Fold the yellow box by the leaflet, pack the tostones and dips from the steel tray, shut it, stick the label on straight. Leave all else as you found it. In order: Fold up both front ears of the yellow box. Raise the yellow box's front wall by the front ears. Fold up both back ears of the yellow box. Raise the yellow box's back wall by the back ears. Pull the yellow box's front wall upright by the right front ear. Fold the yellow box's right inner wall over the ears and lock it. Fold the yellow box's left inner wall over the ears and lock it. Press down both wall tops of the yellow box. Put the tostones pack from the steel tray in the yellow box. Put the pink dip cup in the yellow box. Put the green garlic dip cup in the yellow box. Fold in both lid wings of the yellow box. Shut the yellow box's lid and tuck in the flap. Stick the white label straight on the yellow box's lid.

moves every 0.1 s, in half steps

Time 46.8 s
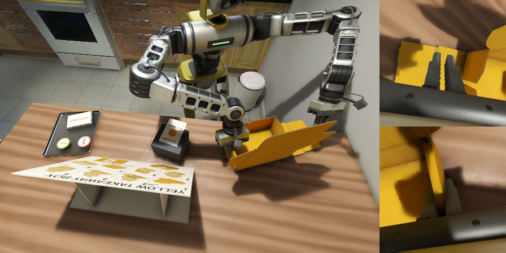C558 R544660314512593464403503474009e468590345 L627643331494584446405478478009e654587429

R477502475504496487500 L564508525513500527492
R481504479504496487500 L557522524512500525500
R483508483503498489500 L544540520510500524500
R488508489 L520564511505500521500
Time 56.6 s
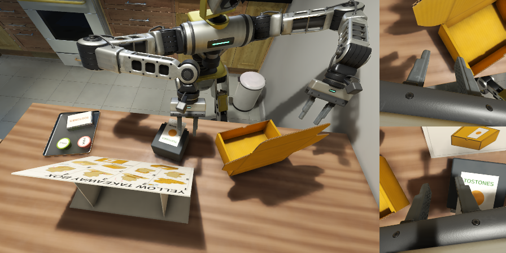C558 R498633325497589455400497501039e430582366 L608623334471585455413497549040e652582426

R382486534496520502507 L530458518486568503500
R382486534494520503500 L517474511490542502500
R382486534494520503506 L506492503494516500500
R382486534494520503500
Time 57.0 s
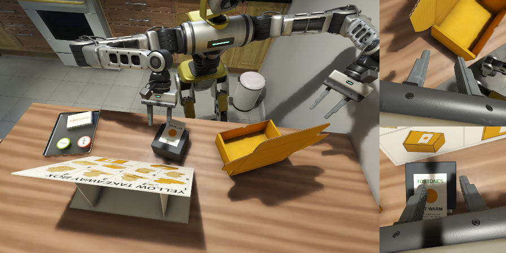C558 R473630332490587452401497515052e412594384 L613617337456581461433500575040e654586428

R382486534494520503506
R382486534494520503500
R379486534494522503507e482588585
R381486535496520502500e493584579
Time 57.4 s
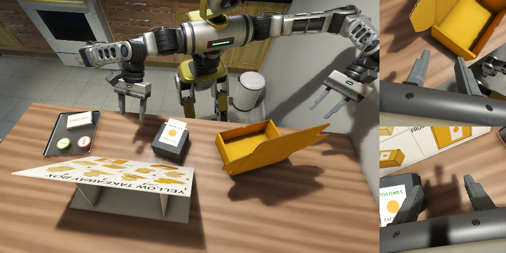C558 R448626339482585451405497530065e405612403 L613618337456581460434500575040e654586428

R382486534496520502506e496558585
R381486535494522503500e499524593 L500500500
R381484535494522503506e501508598
R381484535494520503500e505490599 Le499492501
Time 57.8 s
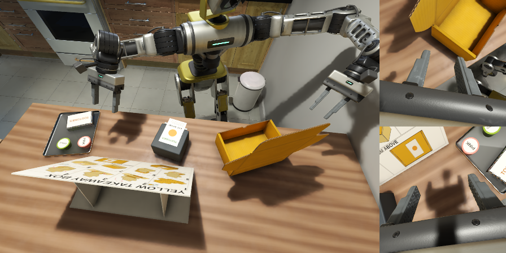C558 R423623347474583451410498544077e405620423 L613618337456581460433500575040e654586428

R381484535494520503507e509480597
R383484535494520503500e513488573
R383484535494520503506
R383486535493520502500
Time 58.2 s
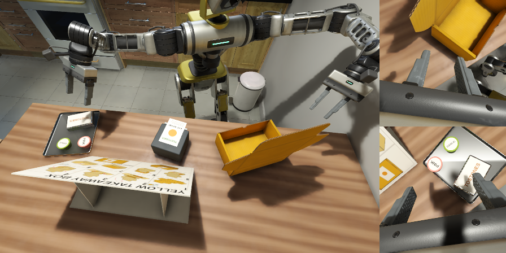C558 R398620354466581452417499556090e407618439 L613617337456581460433500575040e653585428

R390486534493520502500
R433492521
R478498506
Re500508497
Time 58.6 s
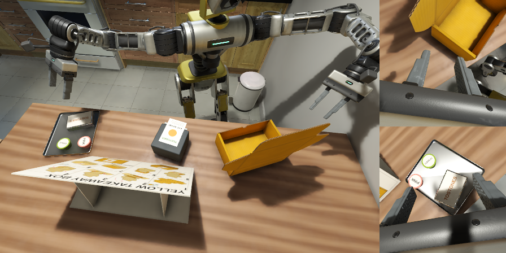C558 R382618359461579452423501563090e409619443 L613618337456581460433500575040e653585428

R501500499
hold
R500506500501504499500
R497538497505522491500
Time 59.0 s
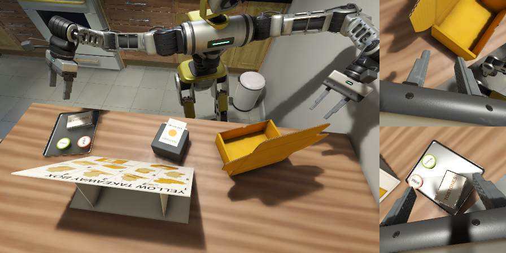C558 R382618359461579453423501564090e409619442 L613618337456581460433500575040e653585428

R491574495511542486500
R490592493512550481500e492494479
R491594495514552480500e489494471
R493592496514552480500e489494465
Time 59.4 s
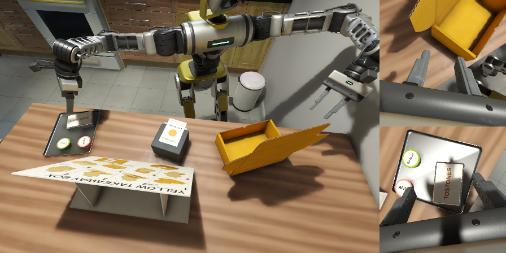C558 R381636358459588474450502586090e407617438 L613618337456581460433500575040e653585428

R493584496512548481500e491496463
R496552496507530490500e494496478
R500518500503512497500
hold
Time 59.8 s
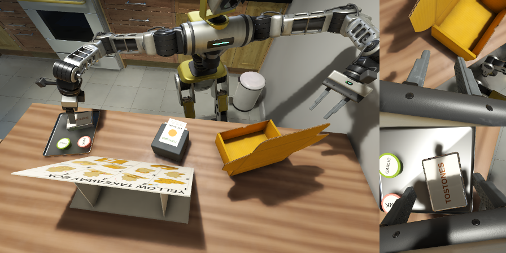C558 R380648357462592489472500596090e406617433 L613618337456581460433500575040e653585428

hold
R499536499500498500497
R499572499
R499572501e505510513
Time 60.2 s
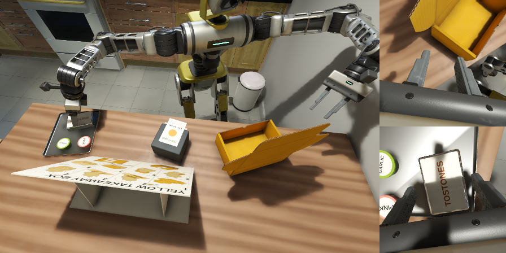C558 R380655357462592489471499596087e406617434 L613618337456581460433500575040e653585428

R499550501e504514507
R500526500e501504501
Re500498500
hold
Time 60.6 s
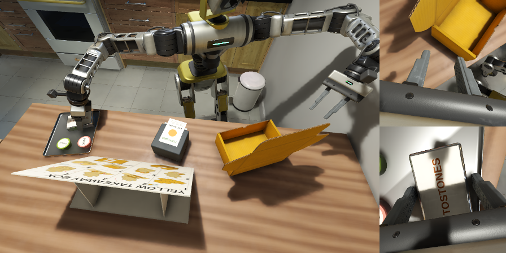C558 R379662357462592489471500596087e406618435 L613618337456581460433500575040e653585428

R500500500500500500497
R500500500
R500500500500500500497
hold
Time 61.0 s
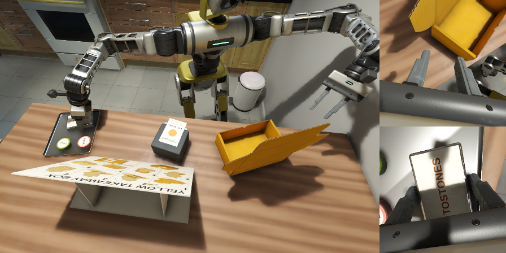C558 R379662357462592489471500596081e406618435 L613618337456581460433500575040e653585428

R500500500500500500497
hold
R500500500500500500497
hold
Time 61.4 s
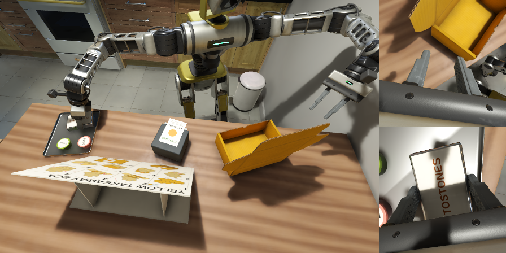C558 R379662357462592489471500596075e406618435 L613618337456581460433500575040e653585428

R500500500500500500497
hold
hold
R500500500500500500497
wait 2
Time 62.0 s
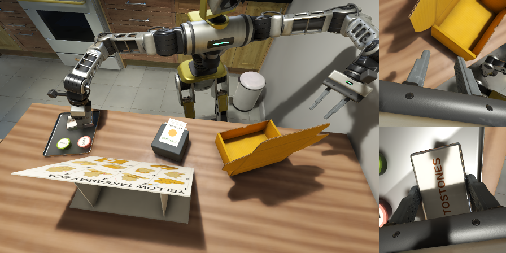C558 R379662357462592489471500596072e406618435 L613618337456581460433500575040e653585428

R500470500
R501442499
R510432496e497498489
R524438492500496500500
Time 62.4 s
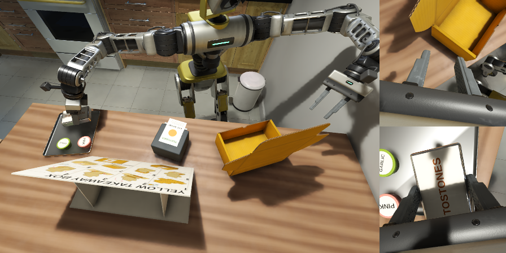C558 R381651357463592489471500596072e406617434 L613617337456581460433500575040e653585428

R558452480500486500500
R590468470500478500500
R610478464500474500500
R615484461500474500500e491476461
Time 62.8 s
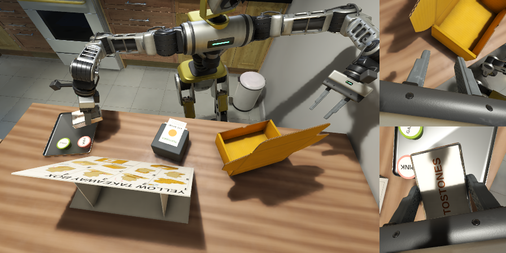C558 R400645350465592483455500590072e405615429 L613618337456581460433500575040e653585428

R618484461500472500500
R619482459500472500500
R618482461501472499500
R618484461501472499500
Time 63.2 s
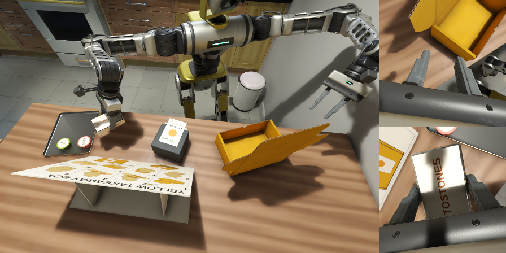C558 R426641342469592476438499578072e403609415 L613618337456581460433500575040e653585428

R618484461499472499500
R619484462499472499500
R619486462500474500500
R619490462500474500500
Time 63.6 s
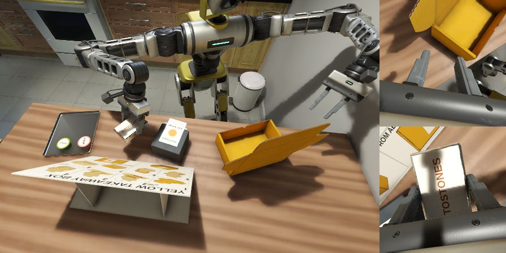C558 R452638334474592470423499564072e407604394 L613618337456581460433500575040e653585428

R618496461500472500500e546468403
R618498461500472497500
R618496461499472499500
R619500462500472500500
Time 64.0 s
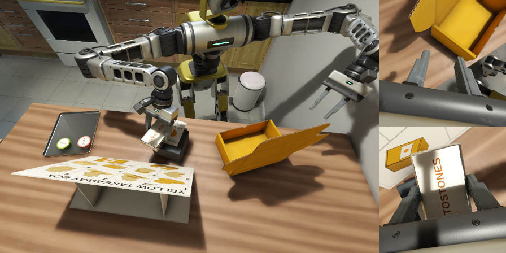C558 R477638325481592466412500547072e419597373 L613618337456581460433500575040e653585428

R622500462500472500500
R621498463499472499500e582480429
R621498466499472499500e588480437
R621500469499472499500e588484446
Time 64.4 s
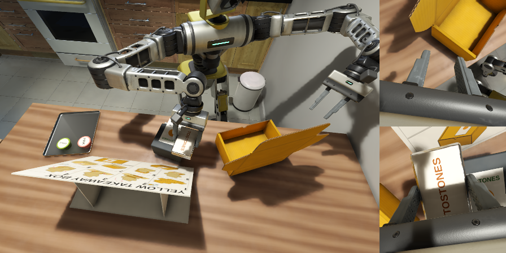C558 R504638318489592463404500528072e437593357 L613618337456581460433500575040e653585428

R621500475500470500500
R621500480500468500500
R623500490499462499500
R623502499499456499500
